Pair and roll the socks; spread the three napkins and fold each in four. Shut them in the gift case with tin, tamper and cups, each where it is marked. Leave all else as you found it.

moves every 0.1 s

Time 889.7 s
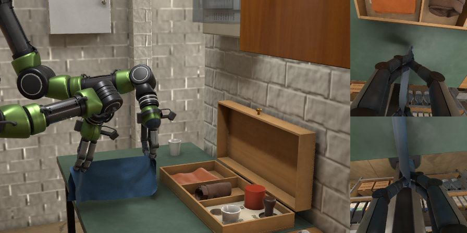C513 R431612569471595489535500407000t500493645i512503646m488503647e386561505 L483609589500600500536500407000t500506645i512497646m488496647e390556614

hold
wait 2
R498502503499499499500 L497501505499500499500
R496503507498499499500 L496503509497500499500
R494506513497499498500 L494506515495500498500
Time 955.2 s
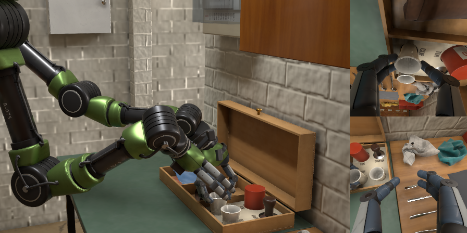C513 R529604503570571504521484404036t500473645i512526647m488526646e420599507 L532629552511595471593501536043t500530645i512470646m488470646e429565591

L498505501
L498505501
L498503501
hold
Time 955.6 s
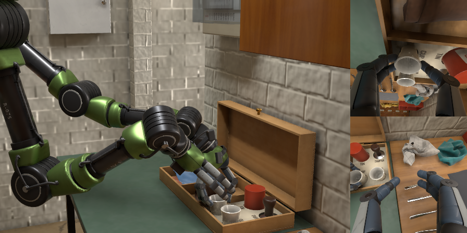C513 R529604503570571504521484404036t500473645i512526647m488526646e420599507 L532631552511595471593501537043t500530645i512470646m488470646e429565591

L499500500
hold
hold
L498499501
hold
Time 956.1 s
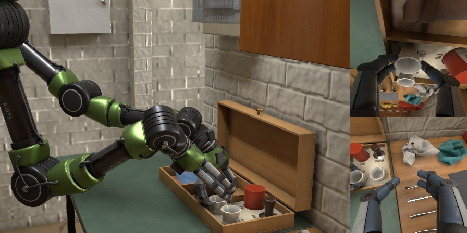C513 R529604503570571504521484404036t500473645i512526647m488526646e420599507 L532631552511595471593501537043t500530645i512470646m488470646e429565591

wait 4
L498499501
hold
hold
L498499501t500492499i500509498m500508498
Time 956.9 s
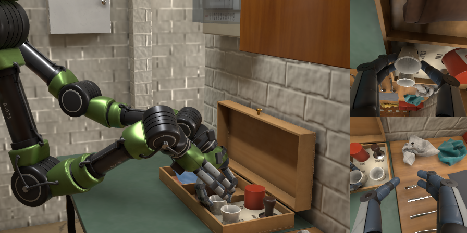C513 R529604503570571504521484404036t500473645i512526647m488526646e420599507 L532631552511595471593501537043t500530645i512470646m488470646e429565591

Lt500497500i500503500m500503500
Lt500501500i500499500m500499500
Lt500502499i500497500m500497500
Lt500503500i500496500m500496500
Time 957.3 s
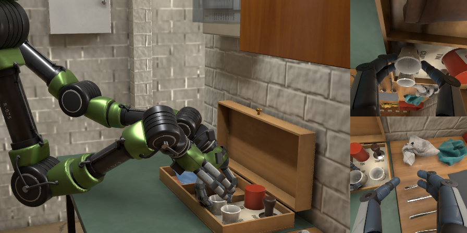C513 R529604503570571504521484404036t500473645i512526647m488526646e420599507 L532631552511595471593501537047t500532645i512468647m488468647e429565591

Lt500504500i500496500m500496500
L498499501t500505500i500496500m500496500
Lt500504500
Li500498500m500498500
Li500498500
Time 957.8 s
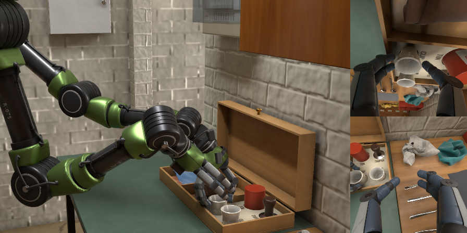C513 R529604503570571504521484404036t500473645i512526647m488526646e420599507 L532631552511595471593501536057t500538645i512464646m488463646e429566591

Lm500499500
Li500498500
Li500497500
hold
hold
Li500497500
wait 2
L499497500
L499496500i500497501
L498494501i500497501
L498491501i500500501
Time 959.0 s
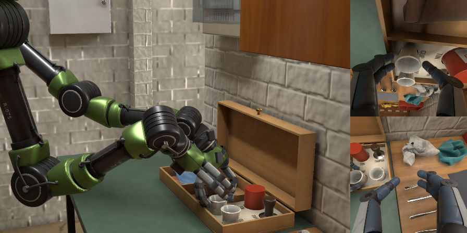C513 R529604503570571504521484404036t500473645i512526647m488526646e420599507 L532630552511595471593501536058t500538645i512461647m488463646e429566591

L498488501i500502500
L499484501
L499481501
L499479501
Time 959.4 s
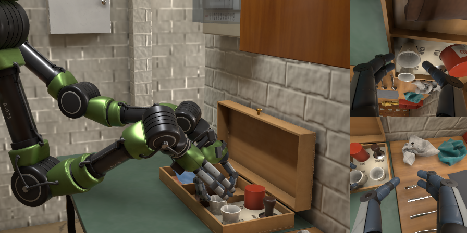C513 R529604503570571504521484404036t500473645i512526647m488526646e420599507 L532626552511595471593501537058t500538645i512463647m488463646e428566592

L499479500
L498481500
L498485500
L498490501
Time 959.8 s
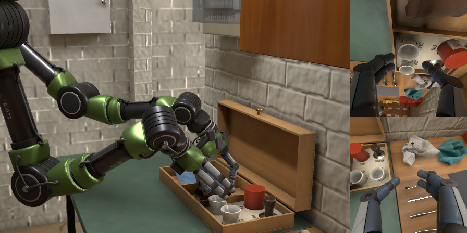C513 R529604503570571504521484404036t500473645i512526647m488526646e420599507 L532620552511595471593501537057t500538645i512463647m488463646e428567592

hold
hold
hold
L496494503t500504500i500496499m500496500
